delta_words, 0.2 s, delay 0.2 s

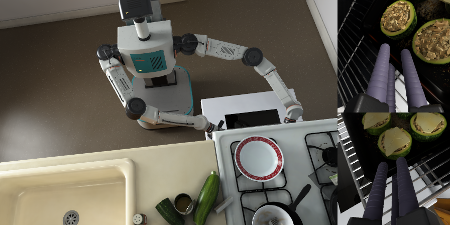R 209 1607 534, 77 57 -30, 6 -53 -84, 21. L 503 1611 480, -27 62 -74, -77 32 55, 26. Camera 2134, -10 90 42, 99 11 0

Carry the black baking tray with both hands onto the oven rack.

R left 33 up 26 away 11 tipleft 1 open 27 L right 10 up 29 away 28 tipaway 0 open 27
